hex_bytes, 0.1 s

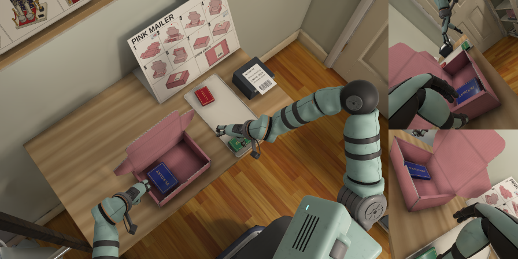R 127 1252 457, 0 100 0, -91 0 42, 81, tips 12 -10 103, 18 89 104, 3 89 105. L -171 1246 261, 6 99 8, -55 10 -83, 32, tips 13 -17 105, 18 -61 106, 4 -61 105. Base. Camera 2222, 0 93 37, 100 0 0

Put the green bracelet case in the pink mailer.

7557B98747FF80596601B8008008008008008008008008008047F87FE8008008009A1800800800800800800800800800800800800
